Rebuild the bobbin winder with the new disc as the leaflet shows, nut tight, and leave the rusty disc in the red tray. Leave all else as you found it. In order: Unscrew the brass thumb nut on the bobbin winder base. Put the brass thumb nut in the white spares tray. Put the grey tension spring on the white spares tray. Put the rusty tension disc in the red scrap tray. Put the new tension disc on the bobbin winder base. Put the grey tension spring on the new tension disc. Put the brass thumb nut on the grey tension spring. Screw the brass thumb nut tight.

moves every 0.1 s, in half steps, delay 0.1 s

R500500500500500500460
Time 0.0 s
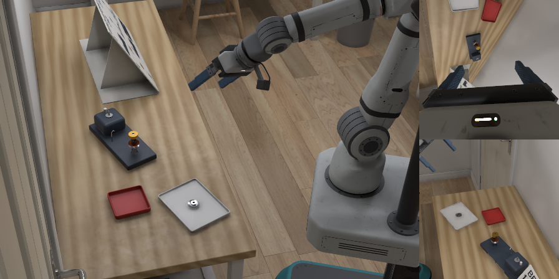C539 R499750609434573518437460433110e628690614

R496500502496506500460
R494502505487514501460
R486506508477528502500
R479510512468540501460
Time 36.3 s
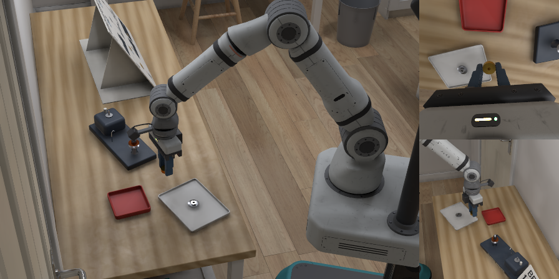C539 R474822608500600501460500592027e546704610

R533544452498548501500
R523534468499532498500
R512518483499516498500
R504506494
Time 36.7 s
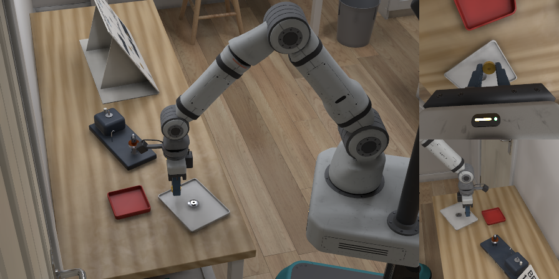C539 R480830599501600500490500600027e545705605

hold
R500498500
R500502500
R502512499
R503524497
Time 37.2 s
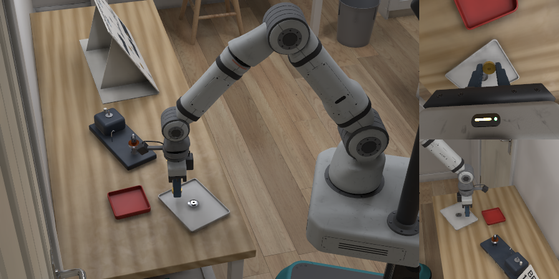C539 R480831599501600500491500600027e545706605

R503530497
R504528498
R502522499
R500514500
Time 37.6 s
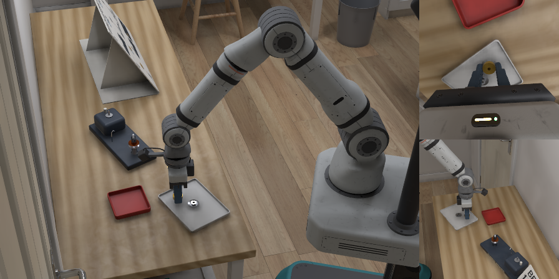C539 R481836599501600500490500600027e542708604

R500506500
hold
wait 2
R500500500501500502510
R500500500501500502509
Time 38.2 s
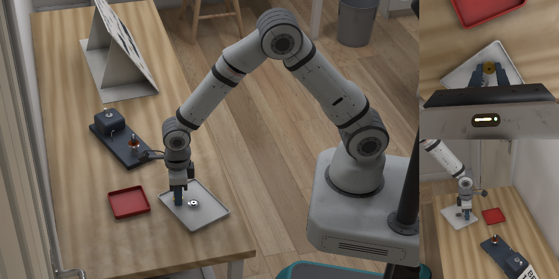C539 R481838598500600500490500600027e541708604

hold
hold
R501496502
R501478502
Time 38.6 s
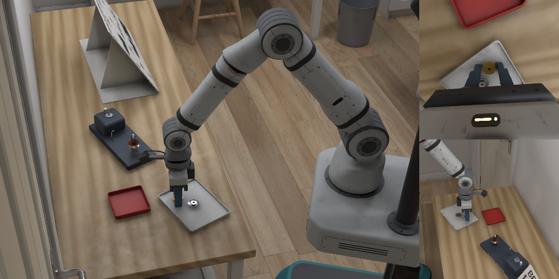C539 R481838598500600500490500600036e542708604

R499458503500500500490
R489446514500504504500
R476446533498508510500
R457450561499514516500
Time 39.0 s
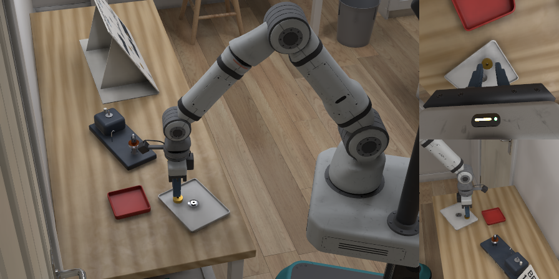C539 R479829601497600500492500600026e546705605

R441456582499518522500
R432458592501520526500
R432458597502520528500
R434458596503518527500
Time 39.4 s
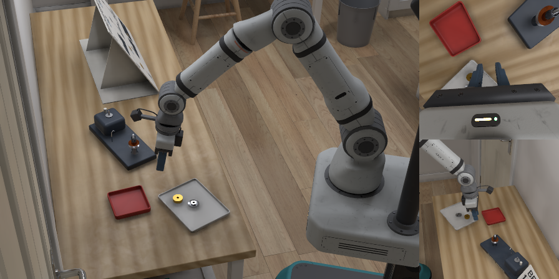C539 R465818620479598501507500600026e550702614

R434464596503518525500
R434478592504516523500
R440490586505514520500
R455500566504510514500
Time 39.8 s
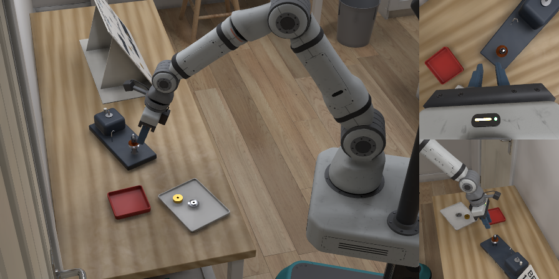C539 R453813638465594506518500598026e548703620

R472504544501508508500
R486506522502504504500
hold
hold
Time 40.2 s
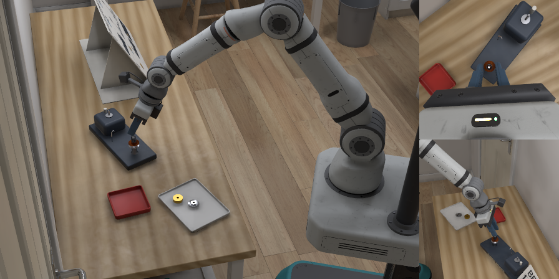C539 R447814646461591509522500598026e545707624

hold
hold
R501512497
R501524497
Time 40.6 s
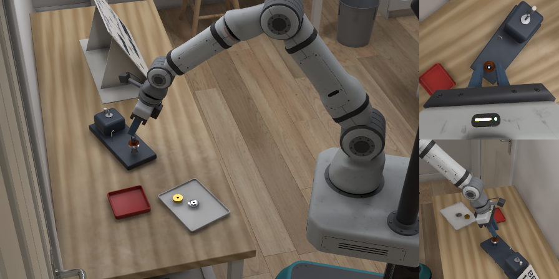C539 R448815646461591509522500598026e544707624

R501532497
R499530498
R500522500
R500516500
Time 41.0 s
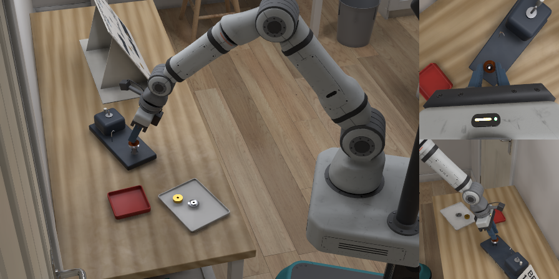C539 R447821645461592509522500598026e542709624

hold
hold
R500498500500500500483
hold
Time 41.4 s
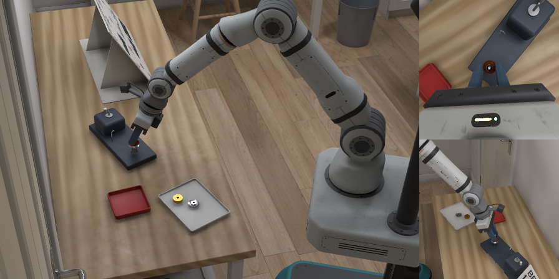C539 R448822645461592509522500598026e541709624

hold
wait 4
R500500500500500500490
hold
hold
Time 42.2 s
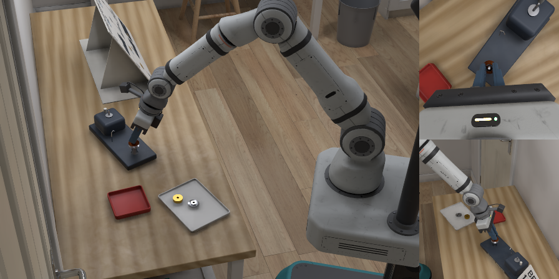C539 R447822645461592509522500598014e541709624

hold
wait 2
R502480499
R502460499
R502446499
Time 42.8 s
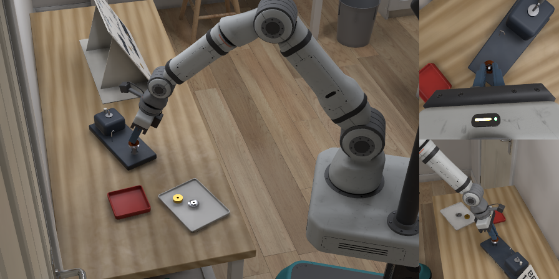C539 R448819645461592509522500598013e543708624

R505448496
R519464483500498500500
R539484465500494500500
R560506444500492500500
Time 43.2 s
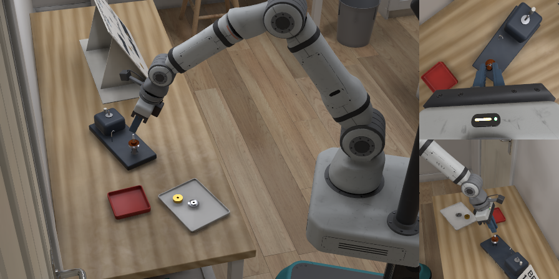C539 R450811643461591509521500598013e550703621

R578520429500490500500
R587526421500486500500
R589526420500486500500
R587532421500486500500
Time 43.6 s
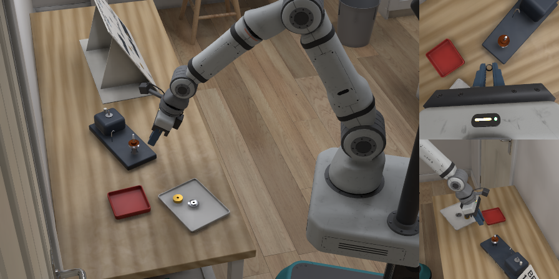C539 R464814630460591506514500599013e557698617

R583538423499484498500
R576548430499484498500
R565554440499486498500
R547546454500490500500
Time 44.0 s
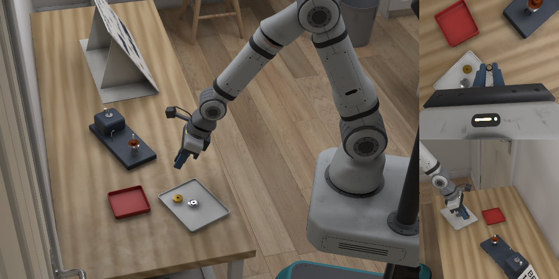C539 R482822614459591502503499600013e563695611

R532532468500492500500
R517518484
hold
hold
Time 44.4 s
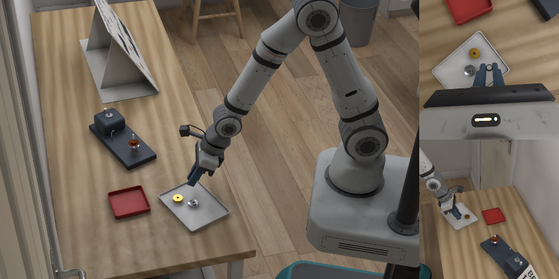C539 R490829607459591499497500600013e561696609

hold
R500512500
R499524498
R499530498
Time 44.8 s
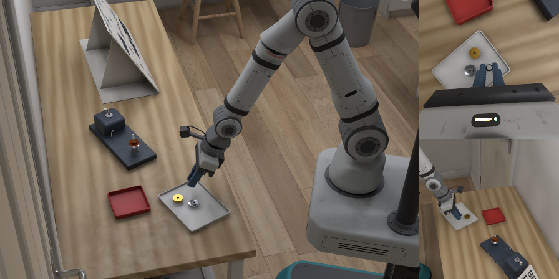C539 R490830607459591499497500600013e560696609

R500528500
R500520500
R500512500
R500504500
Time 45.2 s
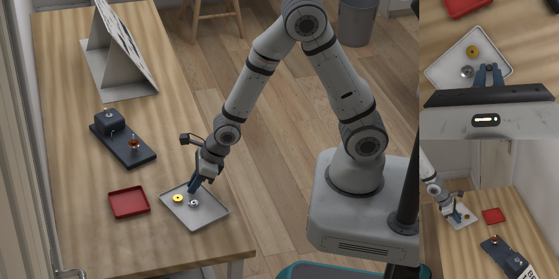C539 R490836607459591499497500600013e555699609

hold
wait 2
R500500500500500500512
hold
hold
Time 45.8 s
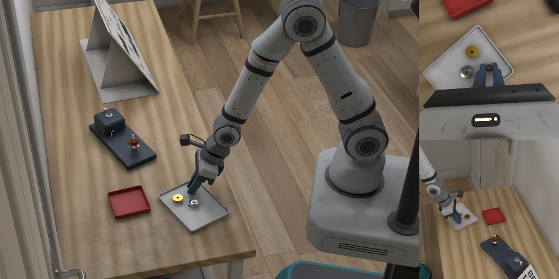C539 R490836607459591499497500600017e555699609

hold
R500496500
R500478500
R499456503
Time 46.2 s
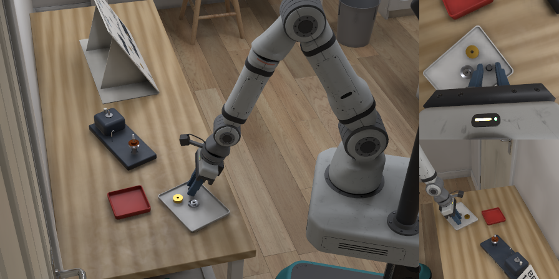C539 R490835607459591499497500600025e556698609

R490444511500502500500
R474444525500506500500
R447452548500512500500
R426458569500516500500
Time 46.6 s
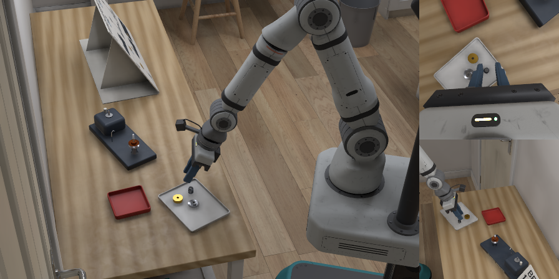C539 R484823612459591501501500600025e563695611

R415462578501518502500
R414464581501516502500
R414464581501514502500
R413468579501514502500
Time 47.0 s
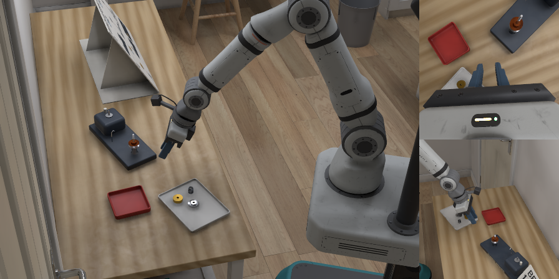C539 R465816629459591505513500599025e557698617

R416480576501514502500
R422492571501512502500
R440502556501508502500
R460506538501504502500
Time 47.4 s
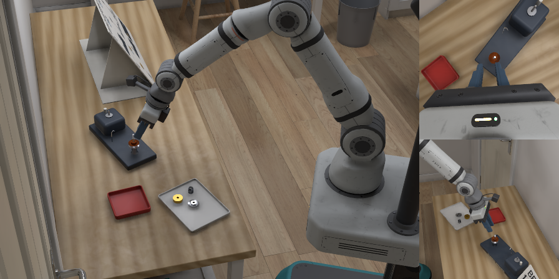C539 R449814643459591509521500598025e547705622

R481504517
hold
hold
R502500499
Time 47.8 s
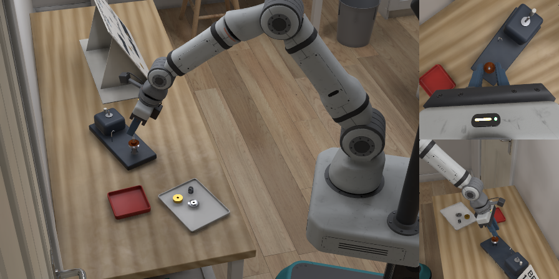C539 R447814646459591509522500598025e545706624

R500502500
R500516500
R500530500
R500540500
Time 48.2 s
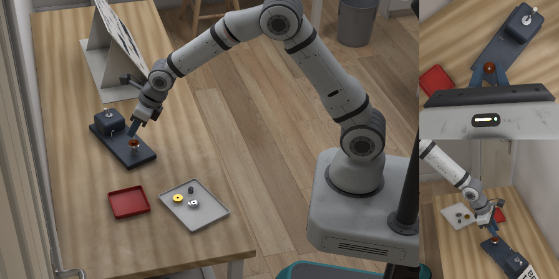C539 R447818646459591510522500598025e543708624

R499540498
R501532497
R502522499
hold
